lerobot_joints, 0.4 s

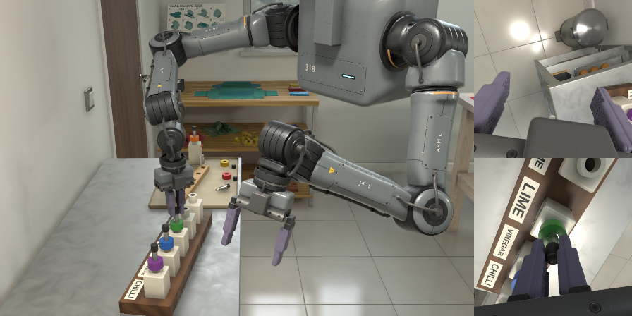R joints 77 41 -104 102 -70 -14 65, 431 -210 1024, 0 0 -100, -100 9 0, 16. L joints 13 18 -24 118 41 -110 19, 489 220 1142, 33 1 -94, 50 -85 17, 94. Torso joints 638. Camera 967 874 1640, -52 -77 -36, -82 57 -1
{"right_j1.pos": 77.2, "right_j2.pos": 41.1, "right_j3.pos": -104.1, "right_j4.pos": 102.0, "right_j5.pos": -69.6, "right_j6.pos": -14.0, "right_j7.pos": 64.7, "right_grip.pos": 17, "left_j1.pos": 13.2, "left_j2.pos": 17.6, "left_j3.pos": -24.1, "left_j4.pos": 118.1, "left_j5.pos": 40.9, "left_j6.pos": -109.9, "left_j7.pos": 19.1, "left_grip.pos": 100, "t1.pos": 637.5}

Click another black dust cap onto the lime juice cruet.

{"right_j1.pos": 77.6, "right_j2.pos": 41.1, "right_j3.pos": -103.8, "right_j4.pos": 102.2, "right_j5.pos": -70.4, "right_j6.pos": -13.5, "right_j7.pos": 65.0, "right_grip.pos": 0, "left_j1.pos": 13.2, "left_j2.pos": 17.6, "left_j3.pos": -24.1, "left_j4.pos": 118.0, "left_j5.pos": 40.9, "left_j6.pos": -109.8, "left_j7.pos": 19.1, "left_grip.pos": 100, "t1.pos": 638.2}
